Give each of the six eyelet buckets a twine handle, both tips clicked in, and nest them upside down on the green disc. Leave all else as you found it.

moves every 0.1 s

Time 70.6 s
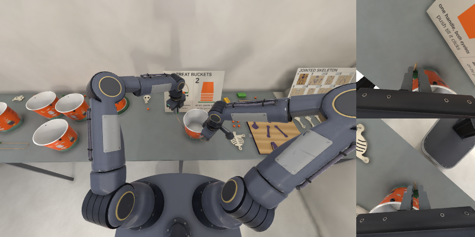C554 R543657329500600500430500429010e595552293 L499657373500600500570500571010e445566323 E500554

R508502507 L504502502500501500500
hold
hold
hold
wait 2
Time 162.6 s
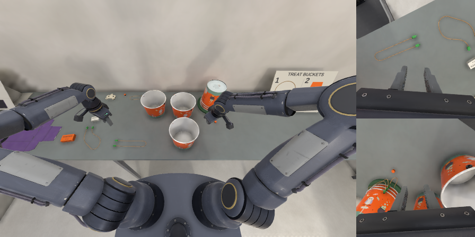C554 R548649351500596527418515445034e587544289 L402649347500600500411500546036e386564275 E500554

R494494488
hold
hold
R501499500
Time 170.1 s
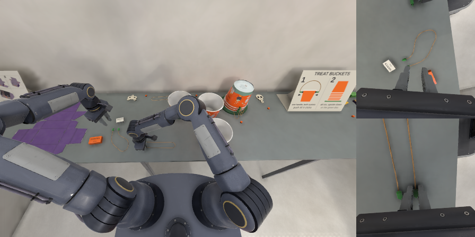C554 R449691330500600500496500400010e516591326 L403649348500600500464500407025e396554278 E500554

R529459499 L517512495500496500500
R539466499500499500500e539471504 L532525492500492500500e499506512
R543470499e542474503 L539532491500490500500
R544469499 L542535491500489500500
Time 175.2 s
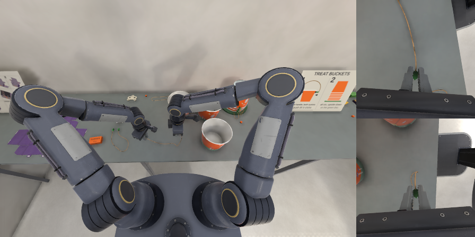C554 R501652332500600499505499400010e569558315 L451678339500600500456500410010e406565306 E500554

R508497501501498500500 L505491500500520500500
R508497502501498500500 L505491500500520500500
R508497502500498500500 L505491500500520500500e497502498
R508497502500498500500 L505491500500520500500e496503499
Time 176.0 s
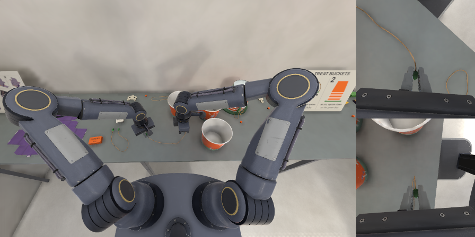C554 R507650334500600500511500401010e574557313 L455671340500600500414500449010e404565304 E500554

R508497502 L505491500500519501500
R507497502500498500500 L505491500500520500500
R508497501 L505490500500520500500
R508497501500498500500 L505491500500519500500
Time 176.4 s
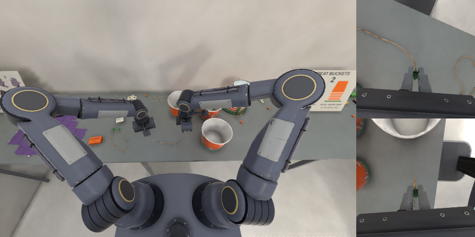C554 R510649335500600500513500401010e577556311 L457668340500600500403500474010e404565304 E500554

R508497501500498500500 L505491500500519500500
R508497502500498500500 L505491500500520500500
R508497502500498500500 L505491500500520500500e497503500
R507497502500498500500 L505491500500520500500e496504501
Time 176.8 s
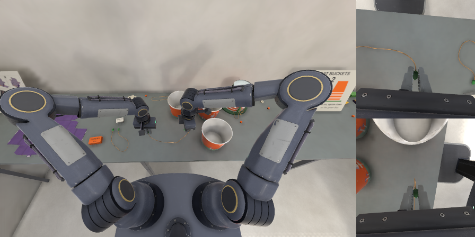C554 R513648336500600500517500401010e579556310 L458664341500600500400500503010e403565303 E500554

R507497502500498500500 L505491500500520500500e497503501
R508497502 L504491500500519500500e499502500
R508497501501498500500 L505491500500519500500e499502500
R508497501 L505491500500520500500e499502501
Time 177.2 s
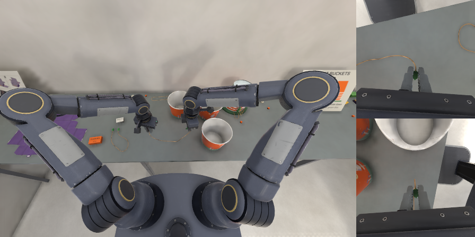C554 R516646337500600500519500402010e581556308 L460660341500600500405500531010e402565303 E500554

R508497501500498500500 L505491500500520500500e499502502
R508498502500498500500 L505491500500520500500e499502501
R507497502500498500500 L505491500500520500500e499502501
R507497502500498500500 L505491500500520500500e499502501
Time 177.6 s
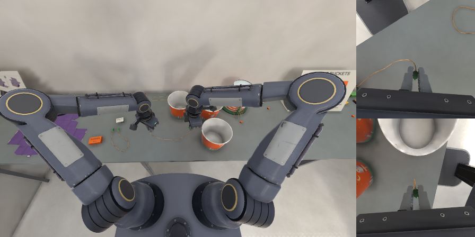C554 R519646338500600500522500402010e583555307 L462657341500600500418500557010e402566303 E500554

R508497501500498500500 L505491500500519500500e499503502
R508497501500498500500 L505491500500519500500
R508497501500498500500 L505491500500520500500
R507497502500498500500 L505491500500520500500
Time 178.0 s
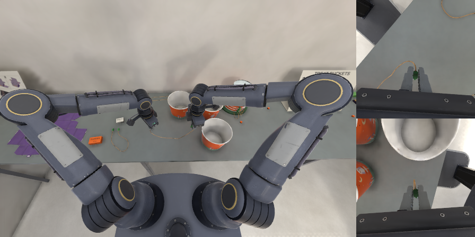C554 R522645339500600500525500403010e585555305 L464654342500600500436500577010e402567304 E500554

R508497502500498500500 L505491500500520500500
R508497502500498500500 L505491500501520500500
R508497501 L504491500501520500500e499505503
R507497501500498500500 L504491500500520500500
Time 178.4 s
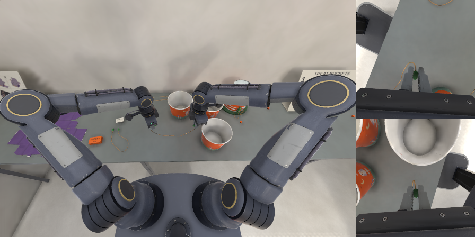C554 R525644340499600500527500404010e587555303 L466650342500600500461500592010e401567304 E500554

R507497502 L504491500500519500500
R508497502500498500500 L505491500500520500500
R508497502501498500500 L505491499500520501500
R508497501501498500500 L505491500500520500500
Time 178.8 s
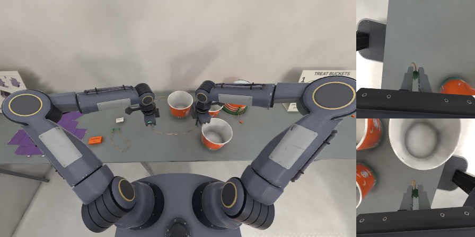C554 R528643342499600500530500405010e589554302 L468647342500600500489500599010e401568305 E500554

R507497501500498500500 L505491500500520500500e500505504
R507497502500498500500 L505491500500519500500e499507505
R507497502500498499500 L505491500500520500500
R508497501500498499500 L505491500500520500500
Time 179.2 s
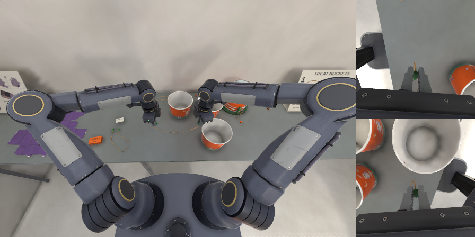C554 R531642343500600500533500405010e590554300 L470643343500600500517500598010e401570307 E500554

R508497501500498500500 L504491500500520500500
R506497501 L504493500500515500500
R503498500500499500500 L502496499
hold
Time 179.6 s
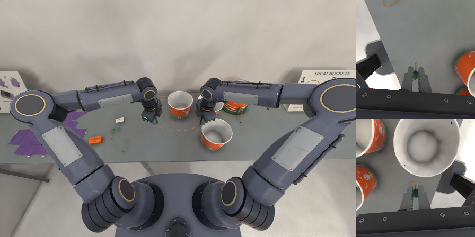C554 R533641343500600500534500406010e592554299 L471641343500600500534500594010e402571308 E500554

L499499499501500500500
L500499499
hold
L500500499
hold
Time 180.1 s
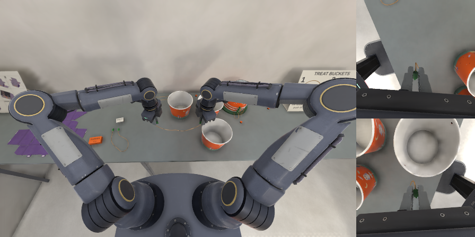C554 R533641343500600500534500406010e591554299 L471641343500600500534500594010e402571307 E500554

R500500499 L499501499
hold
hold
hold
B500497500
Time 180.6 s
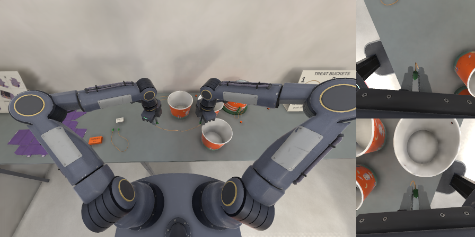C554 R533641343500600500534500406010e592554299 L471641343500600500534500594010e402571307 E500554

B500487501
B500473502
B500459503
R504500499 B500448503
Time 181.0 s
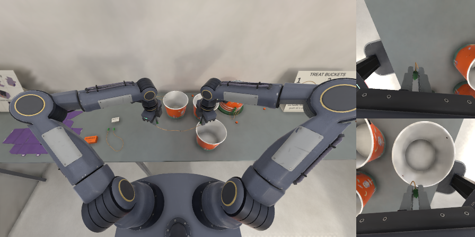C554 R534641343500600500534500406010e590554299 L471641343500600500534500594010e400571308 E500554

B500439504
B500435504
B500436504
B500439504
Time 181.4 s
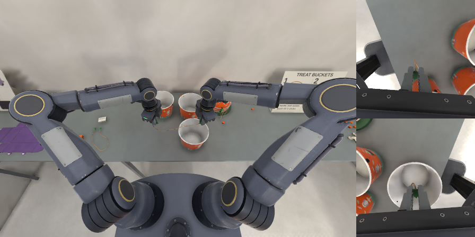C554 R533641343500600500534500406010e588554299 L471641343500600500534500594010e398571307 E500554

B500445504
B500455502
B500468501
B500483501
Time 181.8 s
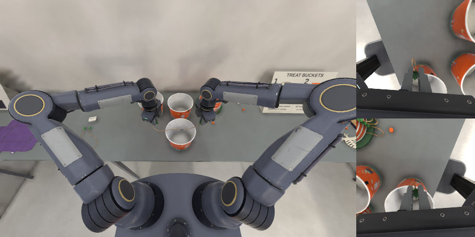C554 R533641343500600500534500406010e589554299 L470641343500600500534500594010e399571307 E500554

hold
hold
hold
hold
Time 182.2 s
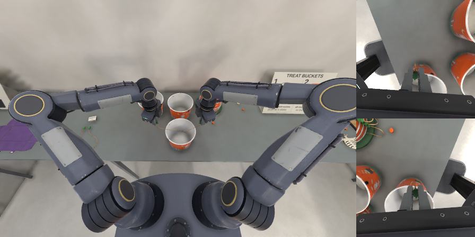C554 R533641343500600500534500406010e592554299 L471641343500600500534500594010e402571307 E500554

hold
hold
hold
hold
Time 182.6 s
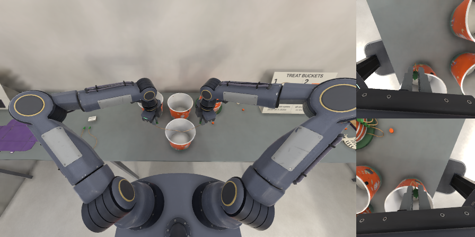C554 R533641343500600500534500406010e592554299 L471641343500600500534500594010e402571307 E500554

hold
R495503487500508500500 L500503500500502500500
R490507475500516500500 L501507501500504500500
R487509468500520500500 L501509502500505500500
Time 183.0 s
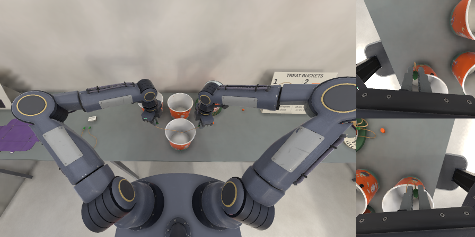C554 R531643337500600500521500402010e590552298 L471643344500600500537500593010e402572308 E500554

R487508469500520500500 L501509502500505500500
R486509469500521500500 L501509502500505500500
R487509469500521500500 L501509502501505500500
R487509468500521500500 L501509503501504500500
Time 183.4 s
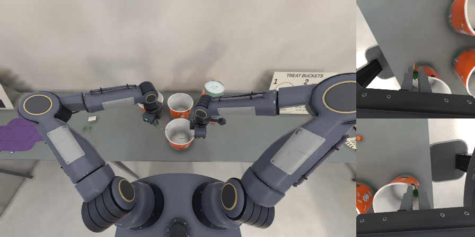C554 R525647325500600500491500400010e586548296 L471647345500600500544500590010e402574310 E500554

R487508469500520500500 L501508502500504500500
R487508469500520500500 L501508502500505500500
R487509468500520500500 L500509502500505500500
R487509468500520501500e486497504 L500509502500505500500
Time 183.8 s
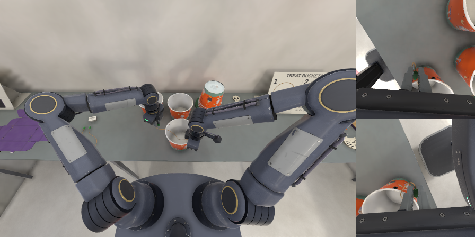C554 R520651312501600501464501407010e580544295 L471651346500600500549500587010e402577312 E500554

R488509471499520501500e486498505 L501509502500505500500
R492509478499518500500e487499505 L502509503500505500500
R499509489500515500500 L501508502500505500500
R510510508500509500500 L501508502501505500500
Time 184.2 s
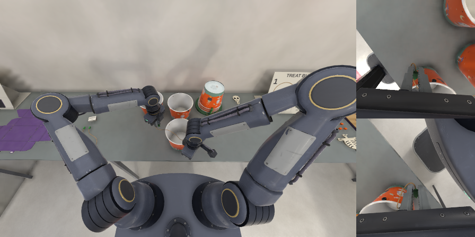C554 R518655305500600500443500418010e575544296 L472655348500600500556500583010e403580314 E500554

R519510523 L501508502501504500500
R516506520 L501505501500502500500
R507502508
R501499500501500500500 L500499499
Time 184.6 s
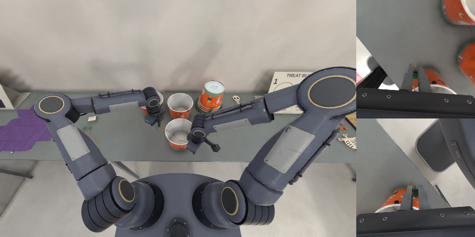C554 R523657312500600500442500419010e578545297 L472657348500600500558500581010e403581315 E500554

hold
hold
hold
hold
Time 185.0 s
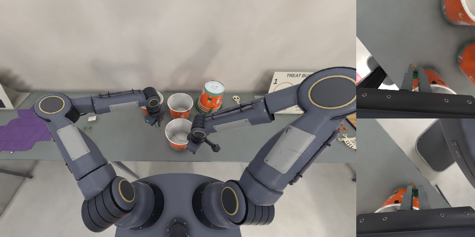C554 R523657312500600500442500419010e578545297 L472657348500600500558500581010e403581315 E500554

hold
hold
hold
R506503510 L507503508e506509509
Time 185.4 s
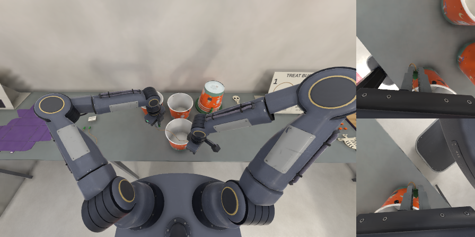C554 R523657312500600500442500419010e578545297 L472657349500600500558500582010e403581315 E500554

R512506521500499500500 L514506518500499500500
R517508528 L519509523
R516508526500499500500 L519508521
R507507518501499500500 L515506511501499500500
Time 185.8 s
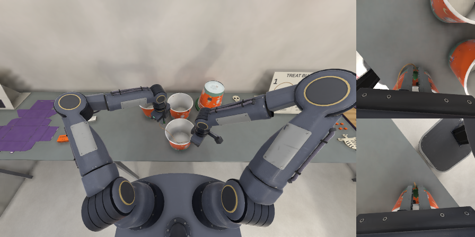C554 R529661323500600499443499418010e581549299 L479660357500600500557500582010e410586321 E500554

R499505511 L510504501
R496502504
L501500498
hold
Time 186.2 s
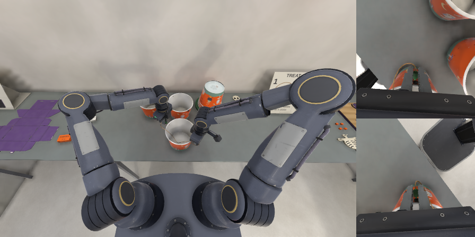C554 R528662325500600500443500418010e581550302 L481661357500600500557500582010e412586323 E500554

hold
hold
hold
L501499499
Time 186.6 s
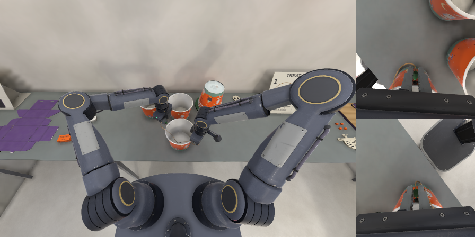C554 R528662325500600500443500418010e581550302 L481661357500600500557500582010e412586323 E500554

L501498499
hold
hold
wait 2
R498500501 L502500498
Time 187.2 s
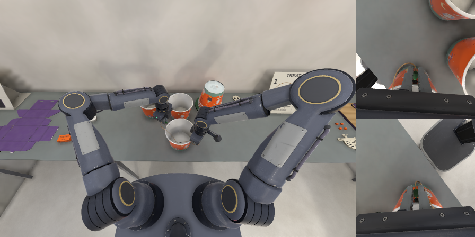C554 R528662325500600500443500418010e581550302 L481661357500600500556500583010e412586323 E500554

R496499503 L505501497
R495499503 L505501496
R497499502 L504500497
R498500501 L502499497
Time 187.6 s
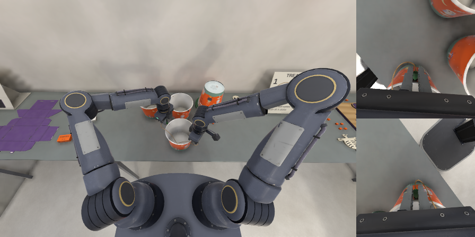C554 R526662326500600500443500418010e580551303 L483662356500600501556500583010e413586324 E500554

R498500501 L502499497
L503500497
R497501501 L503501498
R497502501
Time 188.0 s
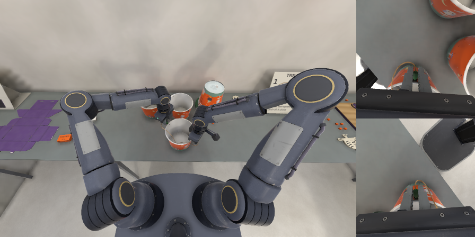C554 R526662326501600500443500418010e580551304 L482662357499600501556500583010e413586324 E500554

L503502497
R498501501
R498501500 L502501497
R498501500 L503501497
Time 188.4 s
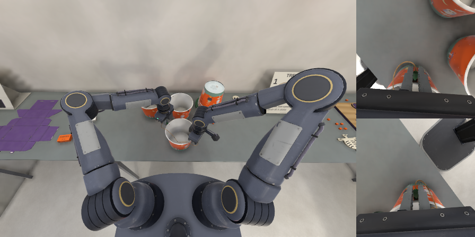C554 R526663326501600500443500418010e579551304 L483662356500600501556500583010e413586324 E500554

R497501501 L503501497
R496500502 L504500496
R495500502 L505500495
R494500503 L506500494e502505503
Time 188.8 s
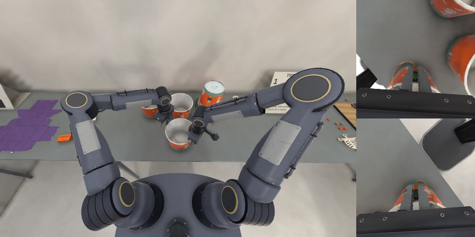C554 R526663326501600499443500418010e579551305 L483662356499600501556500583010e414586324 E500554

R493500504 L507500494
R493500504 L508500494
R494500504 L507500494
R493500504 L507500494
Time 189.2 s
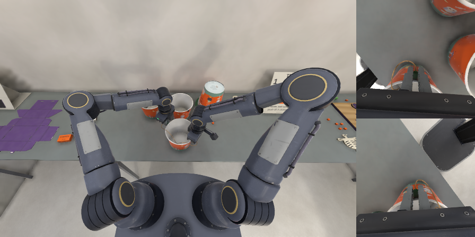C554 R525663327502600499443500418010e578552306 L484663356498600502556500583010e414587325 E500554

R492500505 L508500493
hold
hold
R495500502 L505500495
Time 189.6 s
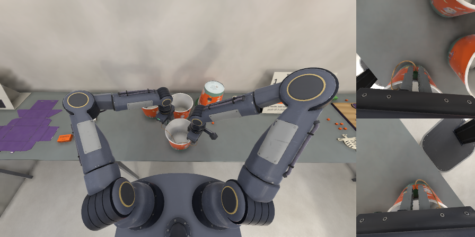C554 R525663327503600498443500418010e578552306 L484662356498600502556500583010e415587325 E500554

R498500500 L502500497
R500500499 L500500499
R502500498e506502499 L499500500
hold
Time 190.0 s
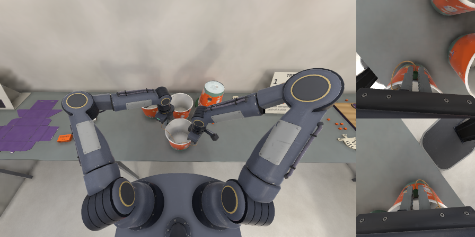C554 R525663327500600501443500418010e579552305 L484662356500600500557500582010e414587324 E500554

hold
hold
R501500498499500499516 L498500500500500501520
hold
hold
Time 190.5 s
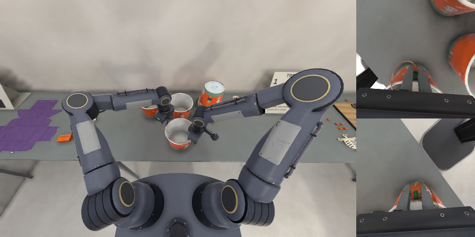C554 R525663327500600500443500418026e580552305 L483663356500600500557500582011e414587324 E500554

hold
L500499499
hold
hold
hold
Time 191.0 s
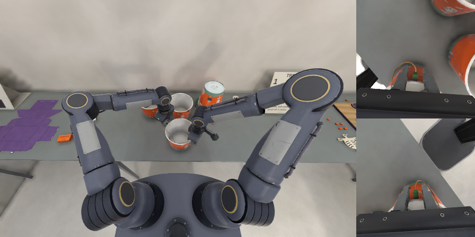C554 R525663327500600500443500418026e580552305 L483663356500600500557500582030e414587324 E500554

R504489497 L499492499
R510471494 L498479500
R513462494500503502500 L499470495501500499510
R511467497499508504500 L502470487503500498500e494485490
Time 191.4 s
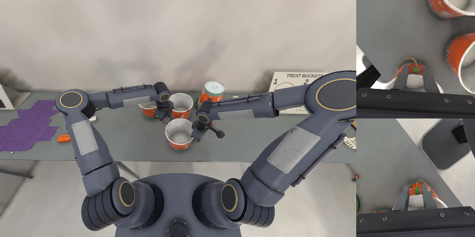C554 R529652325499600500441499419026e583547296 L483654355501600501557499582030e413583322 E500554

R507478502497512506500 L506481475504500497500e490487488
R504484505496516507500 L509492463506500496500e489488487
R503487506496518508500 L512500454508500495500e489487487
R503488507497518508500 L513502451508500494500e493487488
